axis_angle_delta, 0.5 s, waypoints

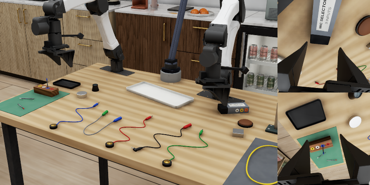R 398 -294 121, 6 7 -100, -2 100 7, 75. L 194 376 52, 12 7 -99, 70 71 13, 75. Camera 1395 962 597, -71 -60 -37, -64 77 -1

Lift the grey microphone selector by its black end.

left position: -1.2 -0.2 -3.3; rotation: -0.21 0.98 -0.06 6.3
